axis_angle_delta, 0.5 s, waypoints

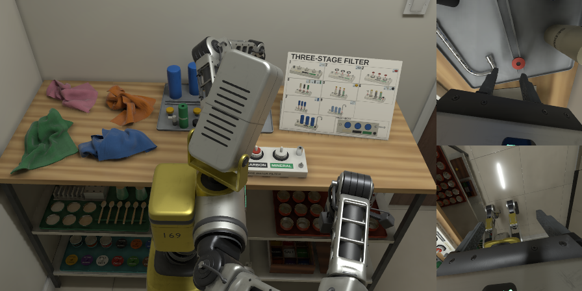R 309 -143 1112, 0 0 -100, 0 -100 0, 110. L 196 689 919, 12 -8 -99, 51 86 -1, 46. Base. Camera 43 -676 1938, 0 72 -69, 100 1 1

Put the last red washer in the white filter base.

right position: 0.0 0.0 0.0
left position: 0.3 2.2 -0.9; rotation: 0.00 0.00 1.00 4.0
base: 0.0 0.0 0.0
